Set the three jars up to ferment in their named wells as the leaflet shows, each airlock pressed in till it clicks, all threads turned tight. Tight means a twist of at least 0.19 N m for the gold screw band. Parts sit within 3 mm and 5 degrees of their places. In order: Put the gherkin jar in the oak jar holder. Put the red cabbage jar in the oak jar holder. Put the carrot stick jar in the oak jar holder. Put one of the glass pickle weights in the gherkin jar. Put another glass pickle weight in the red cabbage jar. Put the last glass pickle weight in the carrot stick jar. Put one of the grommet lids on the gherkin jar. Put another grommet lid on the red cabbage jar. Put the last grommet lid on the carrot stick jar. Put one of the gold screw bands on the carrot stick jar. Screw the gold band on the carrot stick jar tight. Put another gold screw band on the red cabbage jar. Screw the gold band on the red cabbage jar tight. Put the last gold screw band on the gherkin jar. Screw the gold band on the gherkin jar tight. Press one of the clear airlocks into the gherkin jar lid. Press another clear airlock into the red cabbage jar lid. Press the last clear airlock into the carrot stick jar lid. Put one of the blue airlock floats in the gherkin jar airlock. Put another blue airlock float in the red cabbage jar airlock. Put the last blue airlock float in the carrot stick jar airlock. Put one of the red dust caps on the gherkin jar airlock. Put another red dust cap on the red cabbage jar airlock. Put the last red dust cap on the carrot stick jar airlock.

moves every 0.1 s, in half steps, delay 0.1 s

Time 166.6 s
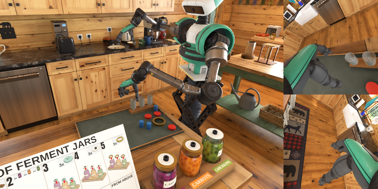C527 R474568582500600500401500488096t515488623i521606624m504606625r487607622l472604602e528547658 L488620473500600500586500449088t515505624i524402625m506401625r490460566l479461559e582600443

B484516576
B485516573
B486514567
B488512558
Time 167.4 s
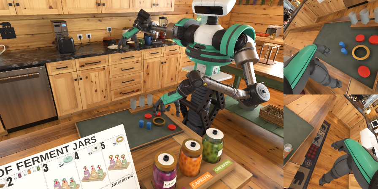C527 R484568533500600501411500454096t515488623i521606624m504606625r487607622l472604602e508547623 L535620435499600500598501483088t515505624i524402625m506401625r490460566l479461559e632600440

hold
hold
hold
hold
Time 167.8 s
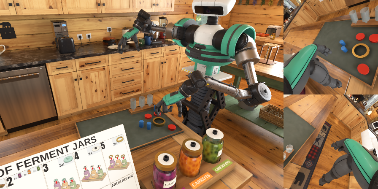C527 R484568531500600500412500453096t515488623i521606624m504606625r487607622l472604602e507547622 L535621434500600500599500484088t515505624i524402625m506401625r490460566l479461559e634600440

hold
hold
hold
R496504498 L491512514
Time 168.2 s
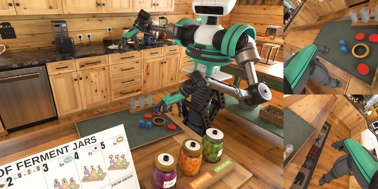C527 R484568532500600500412500453096t515488623i521606624m504606625r487607622l472604602e507547622 L536620434500600500599500483088t515505624i524402625m506401625r490460566l479461559e634600440

L488524531
L482536553500502500500
L477544567500504500500
L475556581500508500500
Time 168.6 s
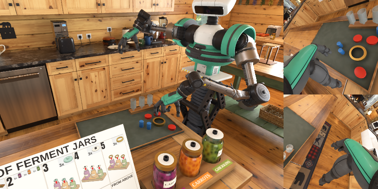C527 R484569532500600500412500453096t515488623i521606624m504606625r487607622l472604602e507547622 L534624440500600500599500483088t515505624i524402625m506401625r490460566l479461559e633602442

L474562583500510500500
L477566574500512500500
L480564557500510500500
L486556532500508500500
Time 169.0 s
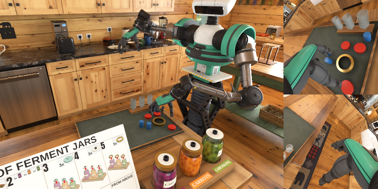C527 R484569532500600500412500453096t515488623i521606624m504606625r487607622l472604602e507547622 L529636457500600499597500476088t515505624i524402625m506401625r490460566l479461559e630607447

L493544510
L497528500
hold
hold
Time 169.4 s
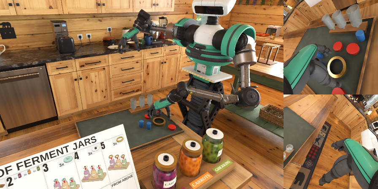C527 R484569532500600500412500453096t515488623i521606624m504606625r487607622l472604602e507547622 L528644462500600499596500473088t515505624i524402625m506401625r490460566l479461559e630609450

hold
L493520498t500494500i500506500m500505500
L492536499
L492540499t500494500i500506500m500505500
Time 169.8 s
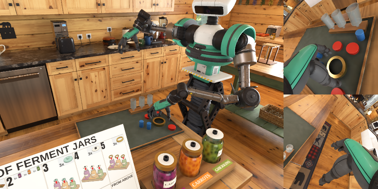C527 R484569532500600500412500453096t515488623i521606624m504606625r487607622l472604602e507547622 L528646462500600499596500473082t515501624i523405625m506404625r490460566l479461559e630610451

L493532498t500494500i500506500m500505500
L496520498t500494500i500506500m500505500
Lt500495500i500506500m500505500
Lt499500500i500501500m500505500
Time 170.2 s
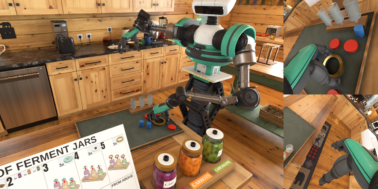C527 R484569532500600500412500453096t515488623i521606624m504606625r487607622l472604602e507547622 L527651462500600499596500473070t515495624i524411625m506410625r490460566l479461559e630611452

Lm500505500
Lt500496500i500502500m500501500
Lt501488501i500505501m500502500r500500499l500500499
Lt501482500i500508501m500505500r500500497l500500497
L498502497t501482499i499510500m500507499
L498488494500498500500m500508499r500500497l501500498
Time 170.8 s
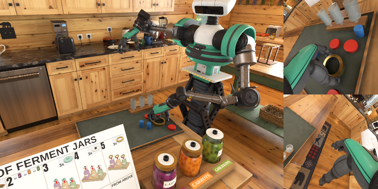C527 R484569532500600500412500453096t515488623i521606624m504606625r487607622l472604602e507547622 L527651462500600499596500473067t515494625i524412626m506412625r490460564l479460557e630611452

L502470489500492500500r500500497l501499498
L514452472500482500500l500499498
L528442454502472499500r500500497l500500498
L539438439502466499500l500500498
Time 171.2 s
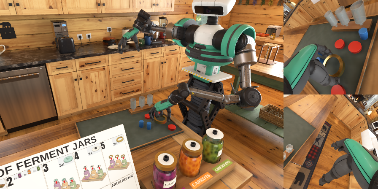C527 R484569532500600500412500453096t515488623i521606624m504606625r487607622l472604602e507547622 L530643458500600499598500481067t515494624i524412625m506413625r491460560l479460555e632610451

L545438430500462500500r499499497l500499498
L547438426499462498500e569476486
L546440424500462497500
L548442423500462497500r500499499l500499498
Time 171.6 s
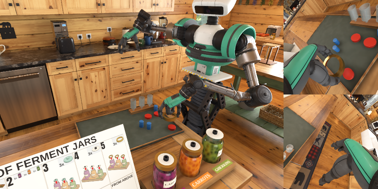C527 R484569532500600500412500453096t515488623i521606624m504606625r487607622l472604602e507547622 L540629445499600500600501508067t515494624i524412625m506413625r490459557l479459552e641606447

L549444422499460498500
L551446421500460500500
L550446419502462499500t502483499r500499499
L550448419500462497500
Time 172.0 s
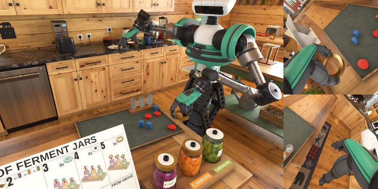C527 R484569532500600500412500453096t515488623i521606624m504606625r487607622l472604602e507547622 L551617429499600500594501535067t515494624i524412625m506413625r490458557l478458551e649601444

L551452418500460497500
L553454417499460498500
L553458414499462498500
L553464414500462497500
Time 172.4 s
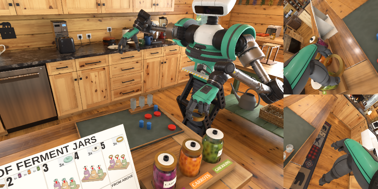C527 R484569532500600500412500453096t515488623i521606624m504606625r487607622l472604602e507547622 L563606413499600499580501559067t515494624i524412625m506413625r490458556l478458550e654596442

L553476414502462499500
L548500423500464500500
L537524438499470498500
L518538464500480497500
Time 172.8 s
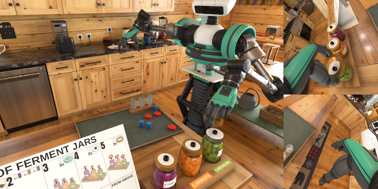C527 R484569532500600500412500453096t515488623i521606624m504606625r487607622l472604602e507547622 L576604396499600500560501580067t515494624i524412625m506413625r490458556l478458550e658594442

L502538486
L493526498500498500500
L492512499
hold
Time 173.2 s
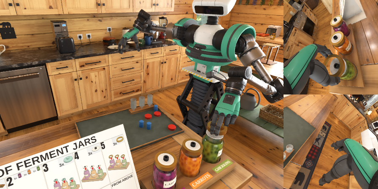C527 R484569532500600500412500453096t515488623i521606624m504606625r487607622l472604602e507547622 L577608394500600500557501582067t515494624i524412625m506413625r490458556l478458550e658596444

Lt500483499
hold
hold
L493504500
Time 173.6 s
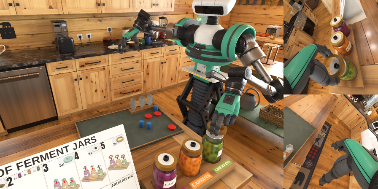C527 R484569532500600500412500453096t515488623i521606624m504606625r487607622l472604602e507547622 L577608394500600499557501582066t515494624i524412625m506413625r490458556l478458550e658596444

hold
L493502500
hold
hold
hold
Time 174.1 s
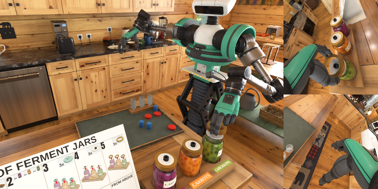C527 R484569532500600500412500453096t515488623i521606624m504606625r487607622l472604602e507547622 L576608395500600499557501582066t515494624i524412625m506413625r490458556l478458550e658596444

L491512494
L488518494
L489522495
L492522496
L493524498
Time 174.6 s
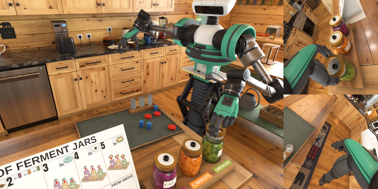C527 R484569532500600500412500453096t515488623i521606624m504606625r487607622l472604602e507547622 L576611394500600500557501582066t515494624i524412625m506413625r490458556l478458550e658597445

L494522499
L494522499
L494524499
L493520498
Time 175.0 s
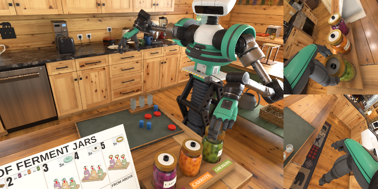C527 R484569532500600500412500453096t515488623i521606624m504606625r487607622l472604602e507547622 L576614394500600499557501582066t515494624i524412625m506413625r490458556l478458550e658598445

hold
hold
hold
L493510498502540499500t502477499i499512500m500509499
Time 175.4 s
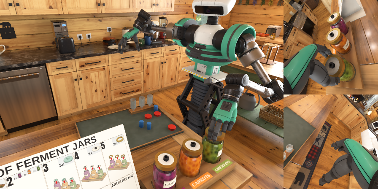C527 R484569532500600500412500453096t515488623i521606624m504606625r487607622l472604602e507547622 L576616394499600499557501582067t514494624i524413625m506413625r490458556l478458550e659598446

L493510498502582499500t502475498m500510499
L495510496500602500500t503475498
L494510495501604502500i499513500e518482494
L492510496503604500500e498482484
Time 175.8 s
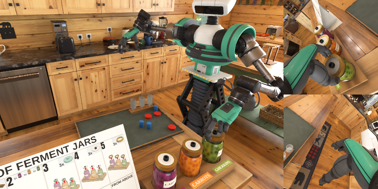C527 R484569532500600500412500453096t515488623i521606624m504606625r487607622l472604602e507547622 L576616394500600499591501541066t516494624i523412625m505413625r490458556l478458550e662594444

L489510495503606500500e484480475
L489512495501606502500e471474467
L491512494501606502500t500476498m501510499e458476466
L492512493501604502500
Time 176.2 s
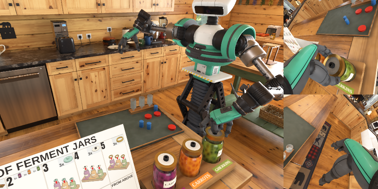C527 R484569532500600500412500453096t515488623i521606624m504606625r487607622l472604602e507547622 L576616394500600499592500460066t516494624i523412625m506413625r490458556l478458550e652587434

L493512490501598502500
L493512490501564502500
hold
Lt498476498
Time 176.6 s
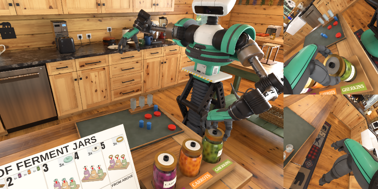C527 R484569532500600500412500453096t515488623i521606624m504606625r487607622l472604602e507547622 L575616394499600500565501424066t517494624i524412625m506413625r490458556l478458550e640584430

hold
L496510491502500499500t499482499i499510500m500508499
Lt500494500i500503500m500503500
L493508490t501501500i500499500m500499500
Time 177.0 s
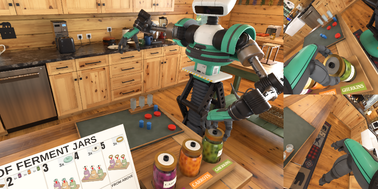C527 R484569532500600500412500453096t515488623i521606624m504606625r487607622l472604602e507547622 L575616394499600500564501423067t516494624i524412625m506413625r490458556l478458550e639584430

L494506492t501501500i500499500m500499500
L494504492500492500500t500501500i500498500m500498500
L495502494500458500500t500502500i500498500m500498500
L495504496500418500500t500504500i500496500m500496500
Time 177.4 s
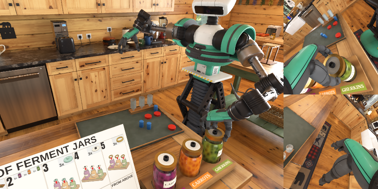C527 R484569532500600500412500453096t515488623i521606624m504606625r487607622l472604602e507547622 L575616393499600500568500427071t516496624i524410625m506411625r490458556l478458550e640584430

L496502498502398499500i500498500e618522550
L497500500500394500500
L498500497500392500500r500502503l500501501
L496502498500392500500t499500500r500502506l501502505
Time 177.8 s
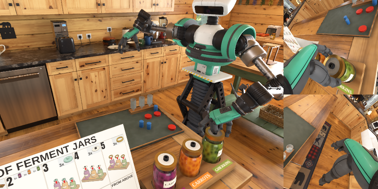C527 R484568532500600500412500453096t515488623i521606624m504606625r487607622l472604602e507547622 L575616394500600499599500489078t516500624i524407625m506408625r490458556l478458550e656588436

L493504498502392499500t499499500r500500505l500502504
L493504498502392499500r500500503l501502504
L492504499500392500500r500500502l500501504e509538536
L492504499500392500500r500500502l500500504
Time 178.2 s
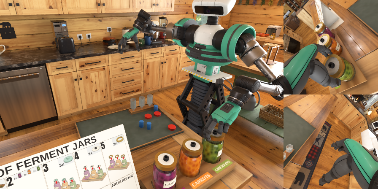C527 R484569532500600500412500453096t515488623i521606624m504606625r487607622l472604602e507547622 L576616394500600500579500561077t516500624i524408625m506408625r490459562l479461556e664591443

L492504499500392500500r500500502
L493504498500398497500r500500502
L493504498500434497500r500500502
hold
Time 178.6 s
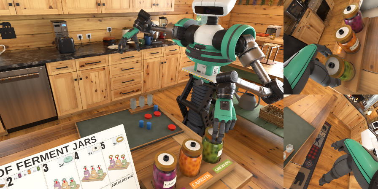C527 R484569532500600500412500453096t515488623i521606624m504606625r487607622l472604602e507547622 L575615394499600499516501599077t516499624i524408625m506408625r490459565l478460559e653597442

L494506499502496499500r500501501
hold
Lt499496500i499503500m500503500
L496504498t499494500i499505500m500505500
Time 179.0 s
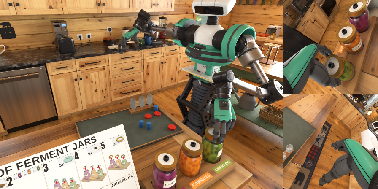C527 R484569532500600500412500453096t515488623i521606624m504606625r487607622l472604602e507547622 L576616394499600500514501599077t515499624i524408625m506408625r490460566l478460559e652598442

Lt500494500i500505500m500505500
L496506498t500494500i501500500m500501500
L496506498500506500500i500502500m500502500
L496506498500542500500t501486500i499507500m500507499r500499498l501500498
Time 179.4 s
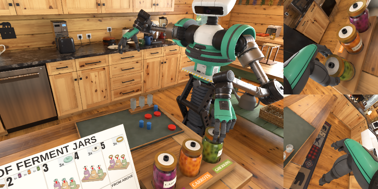C527 R484569532500600500412500453096t515488623i521606624m504606625r487607622l472604602e507547622 L576616394500600500515500599069t515495624i524410625m506410625r490460566l478460559e653598442

L495506496500582500500t501477499i499512500m500512499r500500497
L496506495500604500500t500476498i499512500m500512499r500500497l501500497
L496506495501608502500t500475498i499513500m500513499r500500497
L494506495501608502500r500500497l500500498
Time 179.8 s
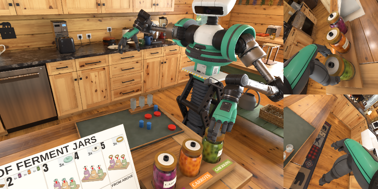C527 R484569532500600500412500453096t515488623i521606624m504606625r487607622l472604602e507547622 L576616394501600500572500569066t516493625i524412625m506411625r490460562l479460556e663592443

L492508493500608503500t499476497r500500497l500500498
L492508493500610503500i499514500m500514498r500500497l500499498e501486492
L491508494502610503500e481486481
L490510493502610503500r500499498l500499498e464484472
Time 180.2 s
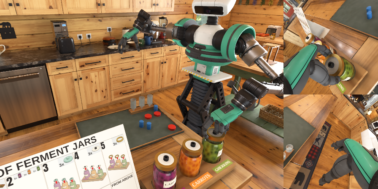C527 R484569532500600500412500453096t515488623i521606624m504606625r487607622l472604602e507547622 L576616394500600499600500500066t516492624i524412625m506411625r491460559l479460554e661586438

L490510490502608503500e454480467
L492510489501608502500e441482467
L493510490501602502500t498476497r499499499l500499499
L493510490501566502500
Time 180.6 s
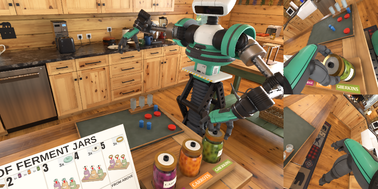C527 R484569532500600500412500453096t515488623i521606624m504606625r487607622l472604602e507547622 L576616394500600499578500438066t516493624i524412625m506411625r491459558l478459552e649583431

L495510489501526502500
Lm500513498r500499499l500500499
hold
hold
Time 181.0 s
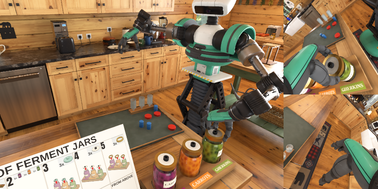C527 R484569532500600500412500453096t515488623i521606624m504606625r487607622l472604602e507547622 L576616394499600500564500424066t516493624i525412626m507411625r490458556l478458551e641583429

L493508490502500499500t499482499i499510500m500510499
L490506490t500494500i499503500m500503500
L490504490t500501500i500499500m500499500
L491504492500492500500t500501500i500499500m500499500
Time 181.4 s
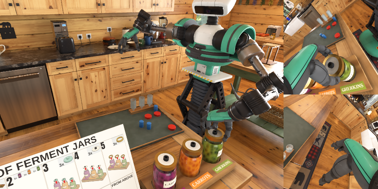C527 R484569532500600500412500453096t515488623i521606624m504606625r487607622l472604602e507547622 L576616394500600500564500423068t516494624i525411625m507411625r490458556l478458551e640583429

L492504493500458500500t500501500i500498500m500498500
L494504495500418500500t500501500i500498500m500498500
L495502496503398500500t500505500i500496500m500496500r500501502l500500501e625506545
L494500499501394502500t500505500i499498500m500498500l500501503
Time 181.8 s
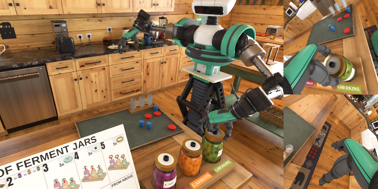C527 R484569531500600500412500453096t515488623i521606624m504606625r487607622l472604602e507547622 L575617393500600499588500453074t515497624i525408625m507409625r490458556l478458551e648583431

L496502498500392500500r500501506l501503504
L494504499500392500500t499500500r500501504l501501504
L493504498502392499500l500500502
L492504499502392499500t500498500r500500502l500500502e530536545
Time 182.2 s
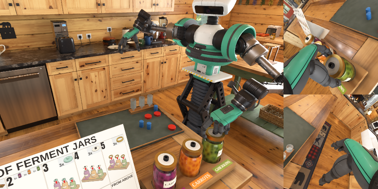C527 R484569532500600500412500453096t515488623i521606624m504606625r487607622l472604602e507547622 L575616394500600500596500527079t515501624i524407625m507407625r490459562l478460555e664585439

L490504497500392500500r500500502
L492504499500392500500r500500502l500500502
L492504499502392499500r500500502
L492504499502398499500r500500502l501500502
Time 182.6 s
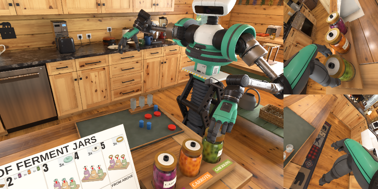C527 R484569532500600500412500453096t515488623i521606624m504606625r487607622l472604602e507547622 L576616394499600500551500586077t515499624i524407625m507407625r490460564l478460557e664589441

L490504497499434498500r500500502l501500501
Ll501500501
L493506498500494497500l500501501
hold
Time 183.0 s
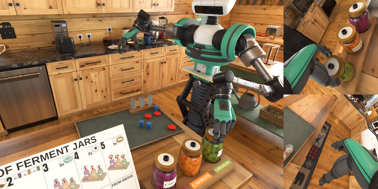C527 R484569532500600500412500453096t515488623i521606624m504606625r487607622l472604602e507547622 L575616394499600499514501599077t515499624i524407625m507407625r490460566l479460559e656592439

hold
hold
hold
L494504499t500494500i500505500m500505500
hold
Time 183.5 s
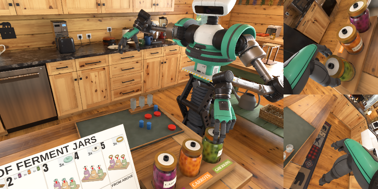C527 R484569532500600500412500453096t515488623i521606624m504606625r487607622l472604602e507547622 L575616394500600499514501599077t515499624i524407625m507407625r490460566l478461560e655592439

Lt500494500i500505500m500505500
L496504498501508502500t499500500i500505500m500505500
L493506498501544502500t500498500i500501500m500501500
L493506498502582499500t500488500i500504500m499504499r500500499l501499499
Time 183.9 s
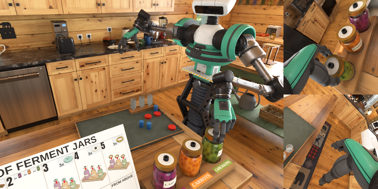C527 R484569532500600500412500453096t515488623i521606624m504606625r487607622l472604602e507547622 L576616394500600499516501599069t516496624i524412625m507412625r490460566l478461560e656592439

L496506498500602500500t500478499i499508500m500508499r500500497l501500497
L495504496500608503500t500474498i499511500m500511499l501500497
L494504495500610503500r500500497
L492506493500610503500t499475497i499513499m500513498r500500497l501500497e519492506
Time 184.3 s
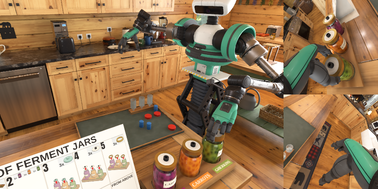C527 R484569532500600500412500453096t515488623i521606624m504606625r487607622l472604602e507547622 L576617394500600500572500569066t516493624i524412625m506412625r490460564l479461557e666587441

L490506493501608502500r500500497e498494494
L487508492502608503500r500500497l500500498e479492481
L488508491502608503500i499513500r500500497l500500498e464488474
L490508490501606504500
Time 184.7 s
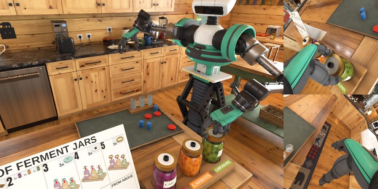C527 R484569532500600500412500453096t515488623i521606624m504606625r487607622l472604602e507547622 L576617394500600499600499491066t517493624i524412625m507412625r490460560l479461554e660581434

L492510489502602503500
L492510489501598502500r499499498l500499499
L493508490501572502500
L493508490
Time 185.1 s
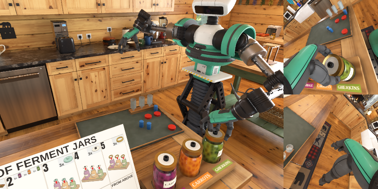C527 R484569532500600500412500453096t515488623i521606624m504606625r487607622l472604602e507547622 L576617393499600499570500428066t517493624i524412625m507412625r490460557l479460552e643581429

L494508492502508499500t498476497r500498499l500499499
hold
hold
hold
